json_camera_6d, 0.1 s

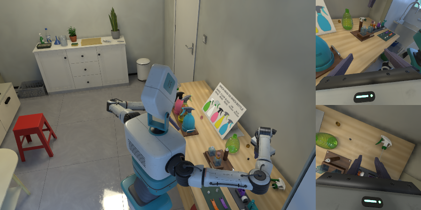R 606 327 1346, 22 71 67, 45 54 -71, 50. L 123 191 1677, 65 72 -24, -49 15 -86, 124. Base. Camera 1239, -2 -82 -57
{"right": {"position": [0.606, 0.327, 1.346], "rotation": [0.866, -0.458, 0.200, 0.450, 0.541, -0.711], "gripper": 0.050}, "left": {"position": [0.123, 0.191, 1.677], "rotation": [0.580, -0.681, -0.447, -0.487, 0.151, -0.860], "gripper": 0.124}, "base": [0.000, 0.000, 0.000]}

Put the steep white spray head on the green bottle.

{"right": {"position": [0.641, 0.357, 1.348], "rotation": [0.891, -0.420, 0.174, 0.399, 0.540, -0.741], "gripper": 0.050}, "left": {"position": [0.164, 0.192, 1.651], "rotation": [0.573, -0.658, -0.488, -0.497, 0.194, -0.845], "gripper": 0.124}, "base": [0.000, 0.000, 0.000]}
